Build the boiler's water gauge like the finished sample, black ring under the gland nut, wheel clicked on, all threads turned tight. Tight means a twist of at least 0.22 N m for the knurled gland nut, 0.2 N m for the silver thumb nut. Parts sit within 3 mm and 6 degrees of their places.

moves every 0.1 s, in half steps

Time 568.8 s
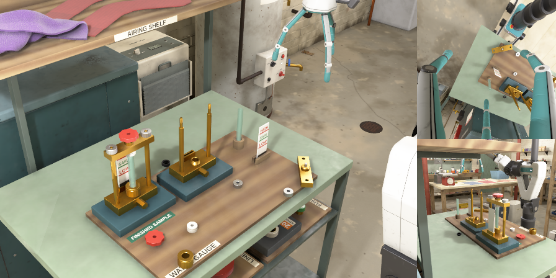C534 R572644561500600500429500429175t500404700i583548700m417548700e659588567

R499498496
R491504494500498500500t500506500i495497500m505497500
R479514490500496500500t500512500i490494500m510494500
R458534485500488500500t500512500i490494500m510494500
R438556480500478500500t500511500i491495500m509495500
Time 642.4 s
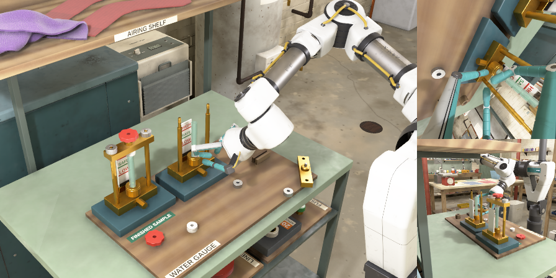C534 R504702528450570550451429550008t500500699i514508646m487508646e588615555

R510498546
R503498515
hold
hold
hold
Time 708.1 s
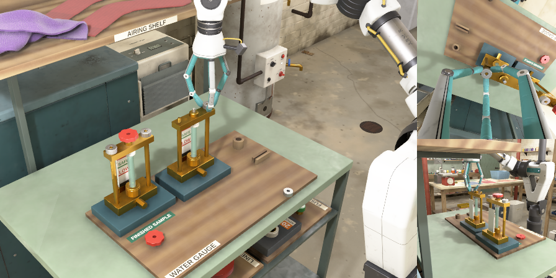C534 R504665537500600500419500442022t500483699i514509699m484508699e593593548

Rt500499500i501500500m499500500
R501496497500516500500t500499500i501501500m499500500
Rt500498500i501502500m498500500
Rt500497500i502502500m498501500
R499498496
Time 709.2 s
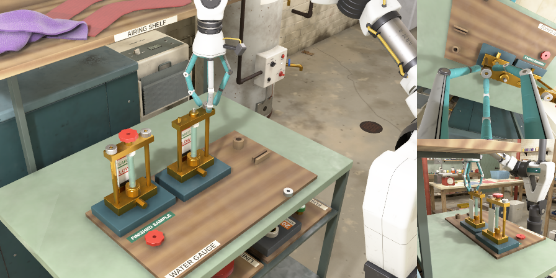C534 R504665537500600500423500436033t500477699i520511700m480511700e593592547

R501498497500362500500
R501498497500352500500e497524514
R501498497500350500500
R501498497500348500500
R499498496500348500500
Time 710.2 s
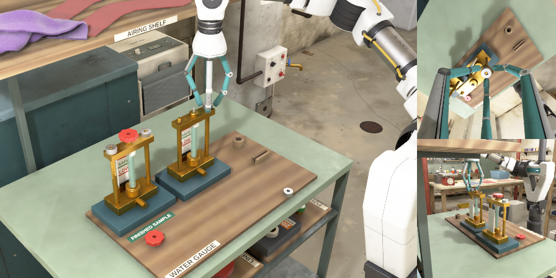C534 R504665537500600500592500461033t500477699i520511700m480511700e592603553

R501498497502348499500
R501498497500348500500
R501498497500346500500
R501498497500346500500
R501498497500346500500
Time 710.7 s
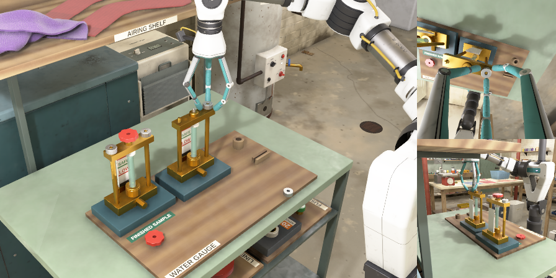C534 R504665537500600500580500560033t500477699i520511700m480511700e591606554

R501498494500348500500
R499498496500348500500
R501496497500348500500e498512504
R501498497500346500500
R501496497500346500500
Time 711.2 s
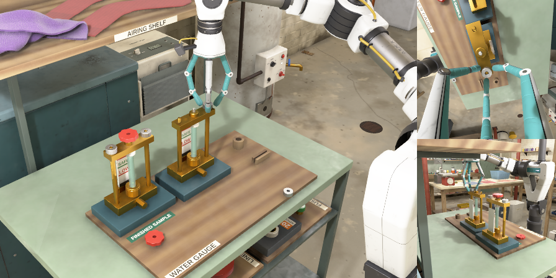C534 R504665537500600500489500599033t500477699i520511700m480511700e590609555

R499498496500346500500
R501498497500348500500t500504501i495497500m505497500
R501498497500348500500
R501498497500372500500t500505500i495497500m505497500
R499498496500416500500i497498499m503499499
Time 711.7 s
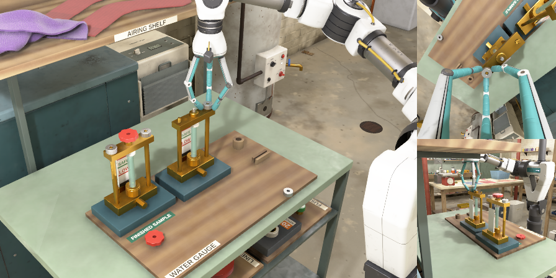C534 R504665537500600500411500546024t500482700i516510700m484508700e589612555

Rt500506498i492494497m509496497
Rt500510496i485491494m515493494
Rt500513495i483489493m518491493
Rt500512496
R501496494501506502500t500511496
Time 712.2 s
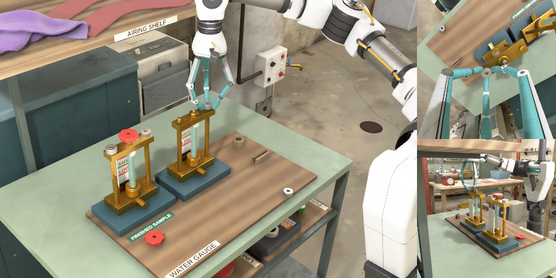C534 R504665537500600500407500536020t500484698i514510699m485507699e589613555

R501496497500546500500
R501496497500590500500e503488498
R499496496500626500500
R499496496500644500500
R501496494500650500500
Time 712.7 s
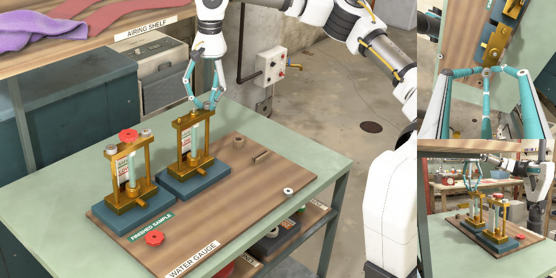C534 R504665537500600500449500586020t500484698i515509699m486508699e590611555

R501496497500652500500
R501496497500654500500
R501496497500654500500e505484497
R501496497500654500500i483491494m516490494
R501496497500654500500
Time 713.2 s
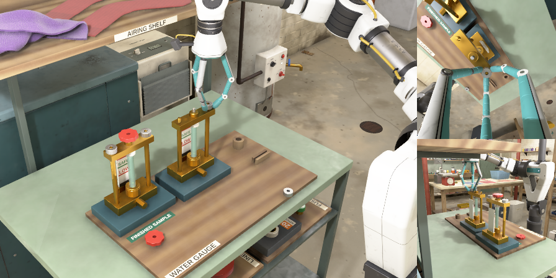C534 R504665537500600500548500588020t500484698i515508699m486507699e590608554

R501496497500652500500
R501496497500652500500
R501496497500652500500e505480494
R502496496500654500500
R502496496500654500500
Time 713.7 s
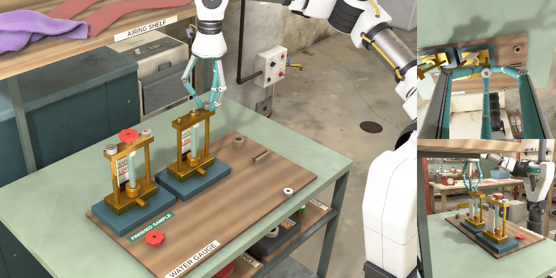C534 R504665537500600500600500503020t500483698i514508699m485507699e591604553

R502496496500654500500
R501496497500654500500
R501496497500654500500
R501496497500652500500
R502496496500652500500e502474489
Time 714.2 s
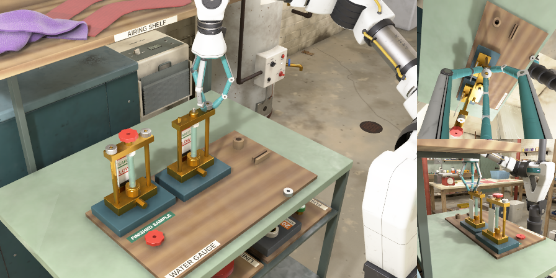C534 R504665537500600500553500415020t500483698i514509699m485507699e592601552

R502496496500652500500
R502496496500654500500
R502496496500654500500
R502494496500654500500
R502496496500652500500
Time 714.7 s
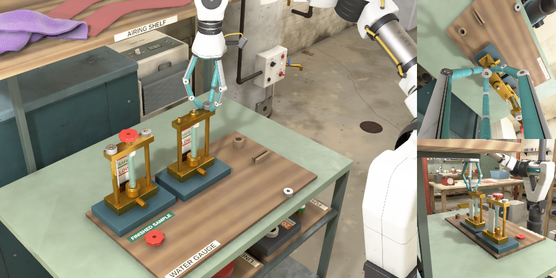C534 R504665537500600500454500411020t500484698i514509699m485507699e593596550

R502494496500646500500t500509498i488493496m513493495
R501494497500606500500t500503499i496498498m505498498
R502496496500562500500t500499500i501500500m499500500
R499496496500526500500t500498500i501500500m499500500
Rt500498500i501501500m499500500
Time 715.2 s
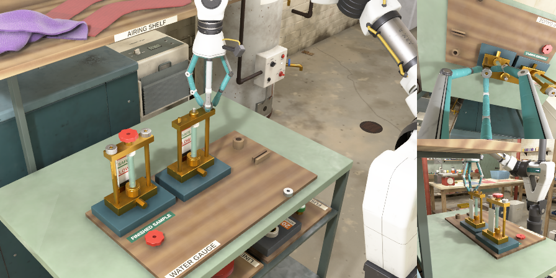C534 R504665537500600500413500451025t500481699i516509700m483508700e594592548

Rt500498500i502501500m499500500
R501498497t500498500i502502500m498501500
Rt500499500
Rt500499500i502501500m498502500
Rt500499501
R501498497500492500500t500498501i502500500
R501498497500454500500m500501500
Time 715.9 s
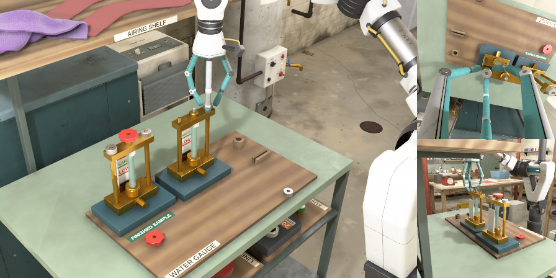C534 R504665537500600500414500449032t500478700i519512700m480511700e593592548

R501498497500408500500e496516508
R501498497500372500500
R499498496500356500500
R499498496500350500500
R499498496502348499500
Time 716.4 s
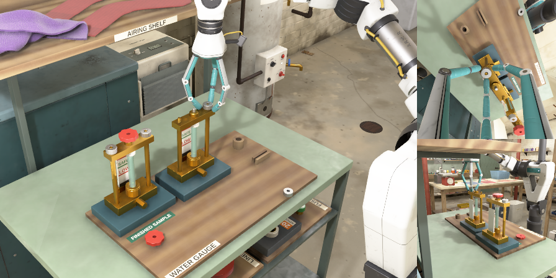C534 R504665537500600499482499402033t500478700i520512700m480511700e593596550

R499498496501348502500
R501498497501348502500
R501498497501348502500e498522511
R501498497502346499500
R501496497502346499500
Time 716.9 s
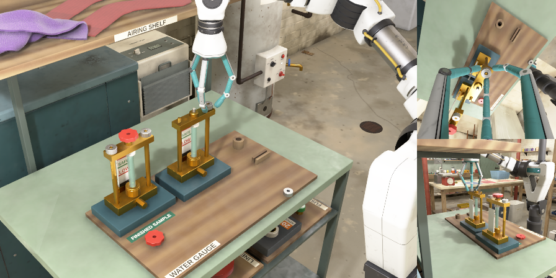C534 R504665537500600500576500435033t500478700i520512700m480511700e592601552

R499496496502346499500
R501498497500348500500
R501498497500348500500
R501498497500348500500e498520508
R499498496500346500500
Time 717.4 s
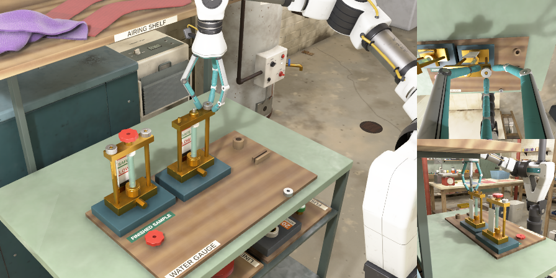C534 R504665537500600500595500532033t500478700i520512700m480511700e591605553

R499498496500346500500
R499498496500346500500
R501498497500346500500
R501498497500348500500e501512504
R501498497500348500500
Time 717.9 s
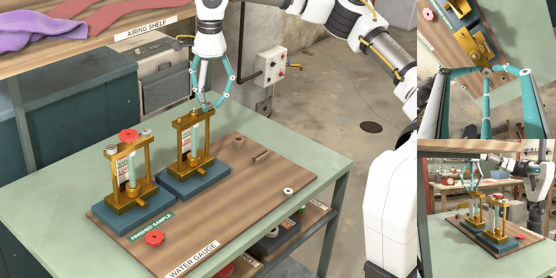C534 R504665537500600500520500598033t500478700i520512700m480511700e590609554

R501498497500348500500
R499498496500346500500
R499498496500346500500t500503500i497498500m503498500
R501498497500346500500t500505500i495497500m505497500
R501498497500354500500t500505500m505497500
